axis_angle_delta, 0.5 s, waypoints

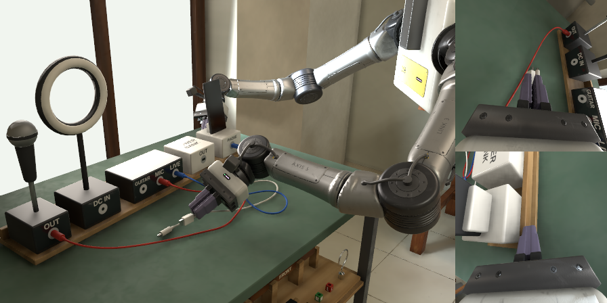R 648 -120 43, 15 75 -65, 88 -40 -26, 0. L 623 383 58, 71 51 -48, 70 -60 39, 4. Base. Camera 526 1212 529, 4 -92 -38, -100 -4 0

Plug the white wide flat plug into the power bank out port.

right position: -0.1 0.1 0.0
left position: -1.5 -3.9 1.9; rotation: 0.81 0.15 -0.56 20.8; gripper: 0.0
base: 0.0 0.0 0.0
